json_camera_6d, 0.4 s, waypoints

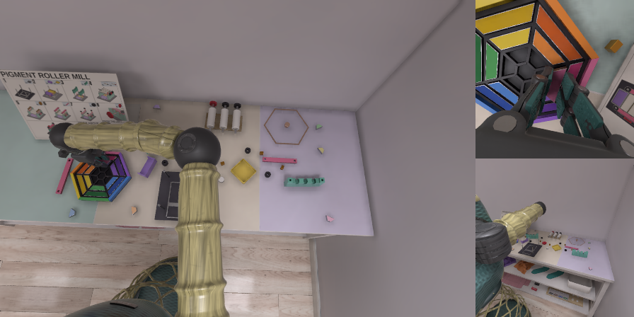R -559 10 987, -6 35 94, 4 -94 35, 18. Base. Camera 1000, 5 -35 -93
{"arm": {"position": [-0.559, 0.010, 0.987], "rotation": [-0.998, -0.055, -0.039, 0.038, -0.935, 0.351], "gripper": 0.018}, "base": [0.000, 0.000, 0.000]}

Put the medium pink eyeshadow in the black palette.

{"arm": {"position": [-0.559, 0.013, 0.994], "rotation": [-0.998, -0.059, -0.035, 0.043, -0.937, 0.346], "gripper": 0.033}, "base": [0.000, 0.000, 0.000]}
